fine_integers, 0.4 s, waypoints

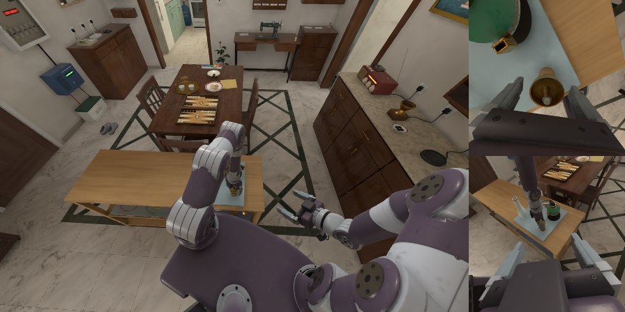R 309 -63 386, 34 75 -56, 92 -39 3, 94. L 383 221 95, 0 0 -100, -33 -94 0, 90. Base. Camera 9 33 1007, 53 26 -81, 44 -90 0
30906,-6321,38642,-19958,-13560,-10828,9400,38264,22126,9513,-30959,5297,-49,9000,0,0,0

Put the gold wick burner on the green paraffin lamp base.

30840,-6304,38658,-19953,-13565,-10839,9400,38249,22105,9535,-30919,5394,-69,5088,51,41,-5
